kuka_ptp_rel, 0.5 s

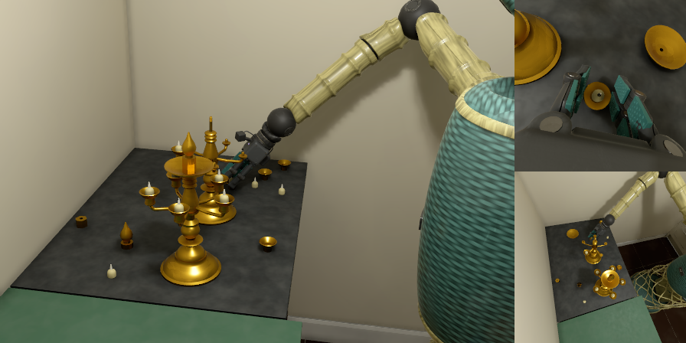R joints 126 51 24 107 70 13 43, 813 -346 43, 57 29 -77, 44 -90 -1, 42. Torso joints 583. Camera 98 1031 772, 38 -83 -42, -90 -43 3

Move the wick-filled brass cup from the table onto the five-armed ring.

PTP_REL {A1 5.68, A2 -2.84, A3 -4.71, A4 0.82, A5 8.92, A6 -1.97, A7 -5.36}
GRIP(32.7)
